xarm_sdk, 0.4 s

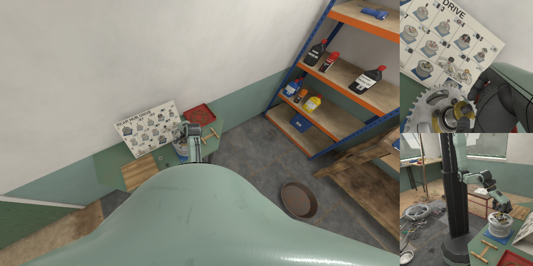R 580 76 190, 1 0 -100, 92 39 1, 20, tips 22 29 129, 22 84 130, 8 53 89, -13 49 79. Base. Head -3 58. Camera 99 -4 992, 53 -3 -85, -5 -100 0
arm.set_servo_cartesian([580.1, 75.9, 189.6, 179.6, 0.1, 112.7])
arm.set_gripper_position(150)
arm.move_thumb(21.9, 29.0, 129.0)
arm.move_index(22.5, 84.1, 130.3)
arm.move_middle(7.9, 52.8, 89.0)
arm.move_ring(-13.4, 48.6, 79.0)
base.move(0.0, 0.0, 0.0)
head.move(-3.1, 58.1)

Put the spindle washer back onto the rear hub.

arm.set_servo_cartesian([579.3, 79.0, 212.3, 179.7, 0.0, 112.7])
arm.set_gripper_position(152)
arm.move_thumb(22.0, 28.3, 128.4)
arm.move_index(22.1, 84.1, 130.2)
arm.move_middle(7.9, 52.8, 89.2)
arm.move_ring(-13.4, 49.1, 79.4)
